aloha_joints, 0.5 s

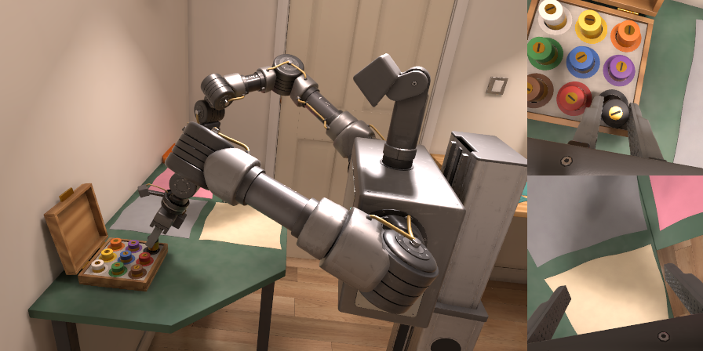R joints 126 29 -128 90 -72 31 145, 570 -304 150, 0 0 -100, 0 -100 0, 110. L joints 110 -9 -118 79 -66 -3 6, 628 -13 61, 46 6 -88, 12 -99 0, 28. Torso joints 600. Base. Camera 204 772 642, 15 -90 -40, -98 -19 7
[1.923, -0.152, -2.060, 1.386, -1.144, -0.046, 0.097, 0.26, 2.202, 0.511, -2.236, 1.565, -1.253, 0.543, 2.528, 1.00, 0.600, 0.000, 0.000, 0.000]

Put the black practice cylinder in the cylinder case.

[1.917, -0.148, -2.066, 1.374, -1.137, -0.048, 0.082, 0.00, 2.203, 0.511, -2.236, 1.566, -1.253, 0.543, 2.529, 1.00, 0.600, 0.000, 0.000, 0.000]
